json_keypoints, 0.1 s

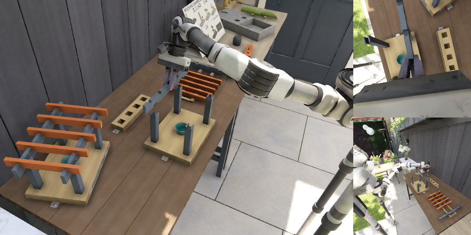R 818 203 218, -5 44 -90, 99 10 0, 12. Camera 304 932 828, 41 -64 -65, -82 -57 4
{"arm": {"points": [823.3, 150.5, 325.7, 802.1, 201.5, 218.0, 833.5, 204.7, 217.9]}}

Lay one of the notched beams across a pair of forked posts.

{"arm": {"points": [821.2, 159.3, 314.4, 800.6, 209.8, 206.7, 826.8, 213.5, 206.7]}}
